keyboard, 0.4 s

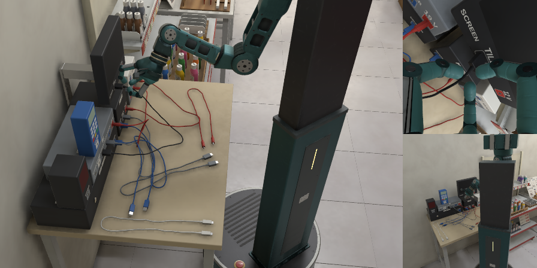R -246 994 1284, -73 67 11, -26 -42 87, 21, tips 0 -19 136, 16 9 136, -16 9 136. Base. Camera 1220, 1 69 72, 100 -1 0

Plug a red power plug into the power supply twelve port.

> d42 r15 s6 k4 q1 l4 x7 thumb 0 4 -1 index -3 -2 -2 middle 4 -3 -2
